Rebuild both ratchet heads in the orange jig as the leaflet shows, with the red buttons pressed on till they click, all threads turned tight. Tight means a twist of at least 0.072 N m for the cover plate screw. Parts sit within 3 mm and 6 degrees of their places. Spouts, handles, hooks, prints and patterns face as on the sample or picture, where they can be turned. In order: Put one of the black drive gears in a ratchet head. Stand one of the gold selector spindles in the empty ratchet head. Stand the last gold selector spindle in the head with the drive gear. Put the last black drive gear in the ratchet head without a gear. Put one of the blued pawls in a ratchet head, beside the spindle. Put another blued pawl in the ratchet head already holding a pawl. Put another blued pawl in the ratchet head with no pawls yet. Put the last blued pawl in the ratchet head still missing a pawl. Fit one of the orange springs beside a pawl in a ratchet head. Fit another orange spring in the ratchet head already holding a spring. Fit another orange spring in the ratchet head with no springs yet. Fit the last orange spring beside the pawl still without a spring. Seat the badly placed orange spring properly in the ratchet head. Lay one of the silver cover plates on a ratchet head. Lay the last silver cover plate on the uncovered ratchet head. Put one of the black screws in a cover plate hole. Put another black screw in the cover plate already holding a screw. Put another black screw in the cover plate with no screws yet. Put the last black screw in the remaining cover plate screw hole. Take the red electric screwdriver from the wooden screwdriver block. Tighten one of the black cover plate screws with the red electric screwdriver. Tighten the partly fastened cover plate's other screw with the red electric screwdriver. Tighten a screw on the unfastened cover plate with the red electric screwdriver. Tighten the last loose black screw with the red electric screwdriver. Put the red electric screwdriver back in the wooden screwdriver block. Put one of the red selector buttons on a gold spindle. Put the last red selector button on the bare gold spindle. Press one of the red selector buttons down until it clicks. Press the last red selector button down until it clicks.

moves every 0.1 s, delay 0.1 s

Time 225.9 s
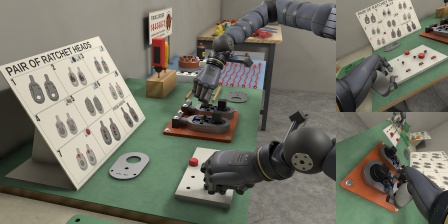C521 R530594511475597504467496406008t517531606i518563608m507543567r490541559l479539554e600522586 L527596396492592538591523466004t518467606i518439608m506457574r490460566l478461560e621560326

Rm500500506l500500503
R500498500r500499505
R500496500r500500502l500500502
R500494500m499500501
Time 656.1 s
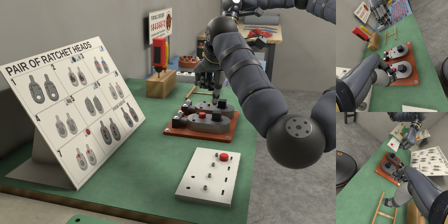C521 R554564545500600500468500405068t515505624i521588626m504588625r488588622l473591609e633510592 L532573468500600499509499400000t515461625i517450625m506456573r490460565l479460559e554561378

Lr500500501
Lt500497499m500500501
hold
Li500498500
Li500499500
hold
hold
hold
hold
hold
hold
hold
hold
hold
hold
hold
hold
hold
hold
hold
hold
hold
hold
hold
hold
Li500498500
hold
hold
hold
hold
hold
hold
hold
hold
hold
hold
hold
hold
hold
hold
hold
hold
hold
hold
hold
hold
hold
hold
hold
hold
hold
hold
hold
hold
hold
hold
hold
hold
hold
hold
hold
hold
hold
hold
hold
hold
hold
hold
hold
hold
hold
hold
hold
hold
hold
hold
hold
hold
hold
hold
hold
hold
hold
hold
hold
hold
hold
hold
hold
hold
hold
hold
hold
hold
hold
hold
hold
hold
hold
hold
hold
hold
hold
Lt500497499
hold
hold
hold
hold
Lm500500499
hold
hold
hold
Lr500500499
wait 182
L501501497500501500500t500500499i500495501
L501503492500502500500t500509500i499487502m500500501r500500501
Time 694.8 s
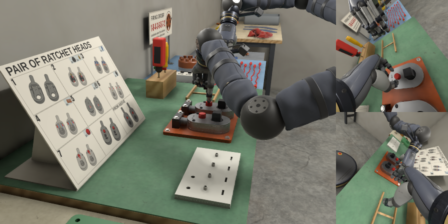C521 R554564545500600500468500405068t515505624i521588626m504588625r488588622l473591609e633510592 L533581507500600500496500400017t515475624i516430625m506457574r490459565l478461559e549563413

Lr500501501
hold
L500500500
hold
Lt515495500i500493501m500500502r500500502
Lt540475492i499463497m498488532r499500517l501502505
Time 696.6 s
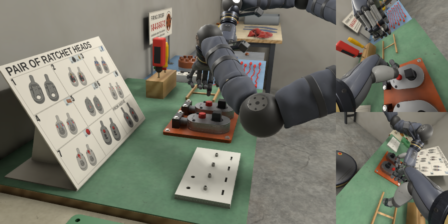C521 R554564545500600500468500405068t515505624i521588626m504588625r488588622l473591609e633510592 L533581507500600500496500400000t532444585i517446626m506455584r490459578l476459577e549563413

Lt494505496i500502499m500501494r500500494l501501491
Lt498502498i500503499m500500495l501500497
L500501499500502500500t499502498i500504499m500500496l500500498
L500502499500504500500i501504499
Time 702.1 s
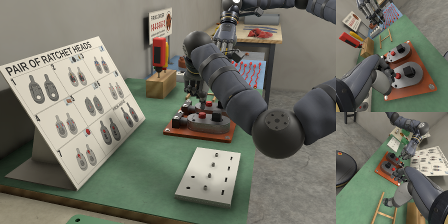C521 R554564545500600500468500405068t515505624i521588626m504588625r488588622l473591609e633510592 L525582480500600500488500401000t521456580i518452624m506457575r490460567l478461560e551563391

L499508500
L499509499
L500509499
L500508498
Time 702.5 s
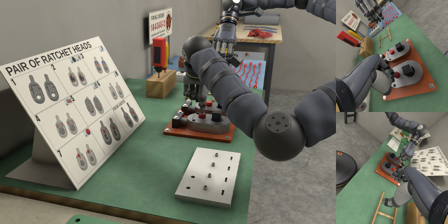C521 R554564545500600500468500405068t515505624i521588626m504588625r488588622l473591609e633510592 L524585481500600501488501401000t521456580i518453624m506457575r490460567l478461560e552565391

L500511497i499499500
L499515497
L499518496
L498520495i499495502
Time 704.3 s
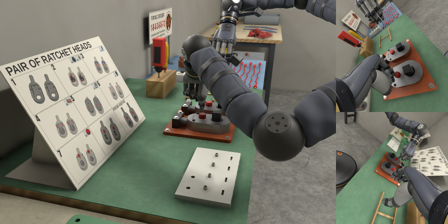C521 R553564545500600500468500405068t515505624i521588626m504588625r488588622l473591609e633510592 L524583480500600500488500401000t521456580i516447626m506457575r490460567l478461560e551564391

Li501505499
hold
hold
L500497499
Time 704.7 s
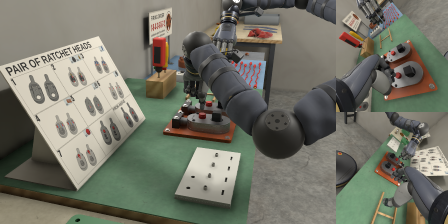C521 R553564545500600500468500405068t515505624i521588626m504588625r488588622l473591609e633510592 L524583480500600500488500401000t521456580i517452625m506457575r490460567l478461560e551563391

L500494496
L499489487
L499487475
L498489461
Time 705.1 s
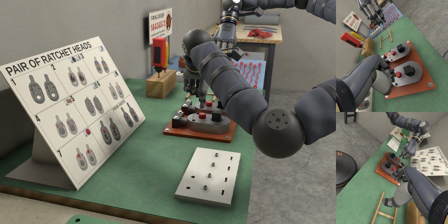C521 R554564545500600500468500405068t515505624i521588626m504588625r488588622l473591609e633510592 L524579477500600500488500401000t521456580i517452625m506457575r490460567l478461560e551562387

L497494451
L496497447
L496500447e516493460
L497501451e517492463
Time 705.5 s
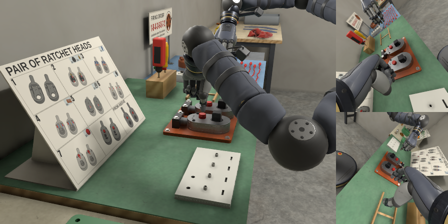C521 R554564545500600500468500405068t515505624i521588626m504588625r488588622l473591609e633510592 L522577456499600500488500401000t521456580i517452625m506457575r490460567l478461560e557560370

L498500457
L499500471
L499500485
L499500495
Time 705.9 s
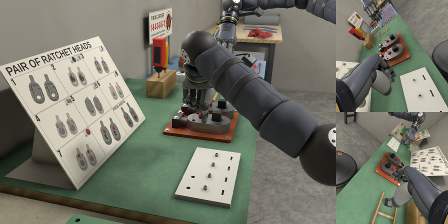C521 R554564544500600500468500405068t515505624i521588626m504588625r488588622l473591609e633510592 L522577440499600500488500401000t521456580i517452624m506457575r490460567l478461560e563558361

L499500499
hold
hold
hold
Lt500500508i499491503m500500504
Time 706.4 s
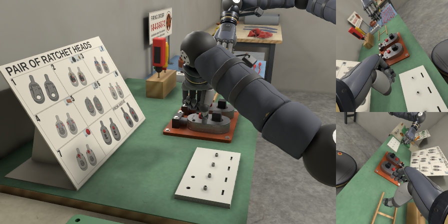C521 R554564545500600500468500405068t515505624i521588626m504588625r488588622l473591609e633510592 L521577439500600500488500401000t521456580i517452625m506457575r490460567l478461560e563558360

Lt498508529i499472505m499499520r500501513l501502505
Lt496532542i501456502m498478541r499492537l500500526
Lt495551534i503458499m498445545r497456553l497475546
Lt496546515i505468495m499446529r498439541l493445540
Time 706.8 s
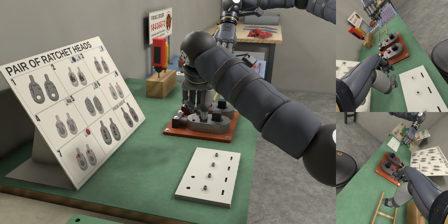C521 R554564545500600500468500405068t515505624i521588626m504588625r488588622l473591609e633510592 L521577439500600500488500401045t517483623i518411628m504436617r489451605l477460588e563558360

Lt498528500m500461509r499448517l494441518
Lt499511498m500482500r500473501l498462498
Lt500505499r500487498l500482493
Lm500496499l500491495
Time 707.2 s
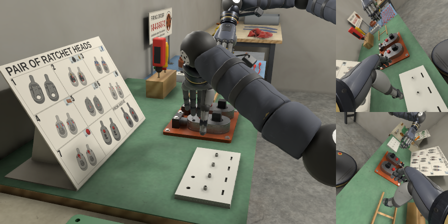C521 R554564545500600500468500405068t515505624i521588626m504588625r488588622l473591609e633510592 L521577439500600500488500401096t515512623i521394624m504395626r488397623l472401605e563558360

Ll500495498
Ll500499500
hold
Ll500499500
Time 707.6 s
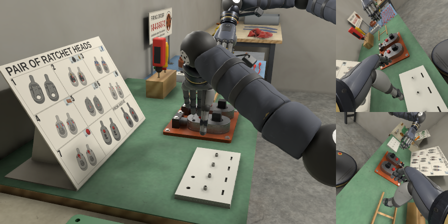C521 R554564545500600500468500405068t515505624i521588626m504588625r488588622l473591609e633510592 L521577439500600500488500401096t515512623i521394624m504394625r487393622l472396603e563558360

hold
hold
hold
hold
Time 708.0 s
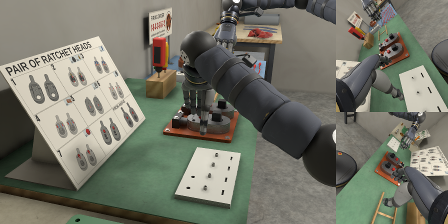C521 R554564545500600500468500405068t515505624i521588626m504588625r488588622l473591609e633510592 L521577439500600500488500401096t515512623i521394624m504394625r487393622l472397603e563558360

hold
hold
hold
hold
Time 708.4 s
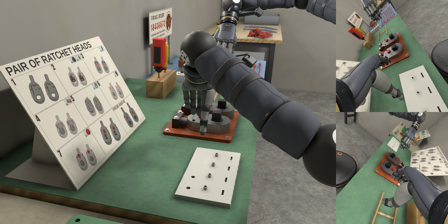C521 R554564545500600500468500405068t515505624i521588626m504588625r488588622l473591609e633510592 L521577439500600500488500401096t515512623i521394624m504394625r487393622l472397603e563558360

done
